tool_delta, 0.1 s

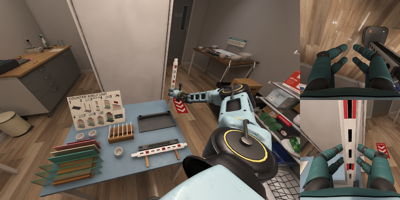R 195 510 725, -28 35 89, 96 17 23, 26, tips 19 -21 130, 19 22 131, -19 22 131, -19 -21 131. L -482 403 -289, 0 100 0, 76 0 64, 12, tips 19 15 131, 19 -14 131, -19 -14 131, -19 14 131. Base. Head -40 40. Camera 1513, 0 64 77, 100 0 0

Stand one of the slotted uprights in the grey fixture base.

R466494486496522488485t500522491i500465482m500465482r500532484 L500500500500500500501t500500500i500500500m500500500r500500500 B500500500
